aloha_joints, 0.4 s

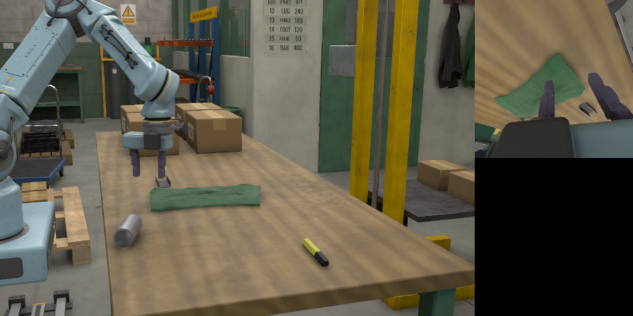R joints -53 43 -80 129 35 66 44, 425 -26 89, -1 0 -100, -86 51 0, 49. Torso joints 496. Base. Camera 285 -1154 369, 27 94 -21, 96 -27 0
[-0.933, 0.742, -1.393, 2.249, 0.604, 1.152, 0.760, 0.68, 0.496, 0.000, 0.000, 0.000]

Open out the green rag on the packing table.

[-1.058, 0.874, -1.362, 2.169, 0.681, 1.255, 0.993, 0.68, 0.495, 0.000, 0.000, 0.000]
